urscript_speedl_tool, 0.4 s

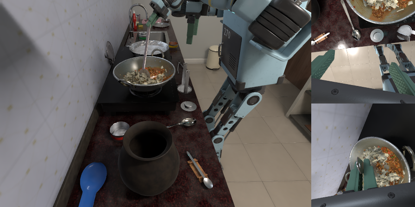R -36 233 952, -61 75 -27, 52 63 58, 5. L 143 211 692, 0 100 -1, 33 1 94, 108. Base. Camera 1453, -1 62 78, 100 1 0

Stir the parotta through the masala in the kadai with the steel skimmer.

speedl(in_tool([0.003, -0.072, -0.033, 0.02, 0.00, 0.02]), a=5) # right
rq_move(255) # right
speedl(in_tool([0.000, 0.000, 0.000, 0.00, 0.00, 0.00]), a=5) # left
rq_move(5) # left
set_base([0.000, 0.000, 0.000])
